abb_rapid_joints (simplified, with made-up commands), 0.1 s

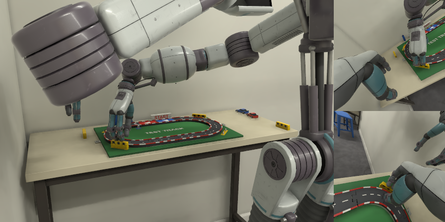R joints 67 -13 -91 61 97 -66 -70, 438 411 48, 0 0 -100, -72 69 0, 25, tips 21 36 153, 30 81 154, 6 81 154. L joints -47 52 46 125 60 -55 9, 357 581 168, 0 0 -100, -100 -4 0, 70, tips 21 -13 153, 30 -103 155, 6 -103 154. Torso joints 569. Base. Camera -653 627 418, 91 -33 -25, -34 -94 -1
T_ROB_R: MoveAbsJ [67.3,-13.2,-90.6,61.0,96.6,-65.7,-70.0], v10, fine, tool0;
T_ROB_R: g_MoveTo 24.6;
T_ROB_R: Set_thumb [21.4,35.6,152.8];
T_ROB_R: Set_index [30.0,80.7,154.0];
T_ROB_R: Set_middle [5.7,80.5,154.5];
T_ROB_L: MoveAbsJ [-47.0,52.3,46.4,125.0,59.6,-55.4,9.2], v10, fine, tool0;
T_ROB_L: g_MoveTo 69.9;
T_ROB_L: Set_thumb [21.4,-12.9,153.0];
T_ROB_L: Set_index [29.9,-103.0,154.5];
T_ROB_L: Set_middle [5.7,-103.5,154.2];
Set_torso [569.4];
Set_base [0.0,0.0,0.0];

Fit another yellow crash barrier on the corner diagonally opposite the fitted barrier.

T_ROB_R: MoveAbsJ [66.5,-13.5,-90.8,59.7,96.2,-65.5,-71.1], v60, fine, tool0;
T_ROB_R: g_MoveTo 25.1;
T_ROB_R: Set_thumb [21.1,35.3,152.8];
T_ROB_R: Set_index [30.1,80.9,154.1];
T_ROB_R: Set_middle [5.7,80.7,154.6];
T_ROB_L: MoveAbsJ [-47.0,52.4,46.4,125.0,59.6,-55.4,9.2], v10, fine, tool0;
T_ROB_L: g_MoveTo 70.0;
T_ROB_L: Set_thumb [21.3,-13.4,153.0];
T_ROB_L: Set_index [29.8,-103.2,154.5];
Set_base [0.0,0.2,0.0];
